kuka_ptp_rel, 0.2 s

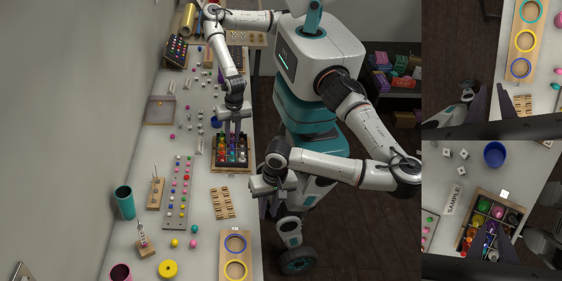R joints 100 5 -114 109 -88 65 8, 322 19 72, 0 0 -100, -100 -5 0, 25. L joints 116 98 -120 127 -95 89 -57, 300 419 123, 0 0 -100, 100 5 0, 25. Torso joints 386. Base. Camera 578 1018 1029, -12 -72 -69, -99 17 0

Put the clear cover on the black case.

R: PTP_REL {A1 1.91, A2 4.09, A3 1.57, A4 1.26, A5 2.06, A6 1.34, A7 -7.37}
L: PTP_REL {A1 0.01, A2 -0.22, A3 -0.02, A4 -0.03, A5 0.05, A6 -0.01, A7 0.17}
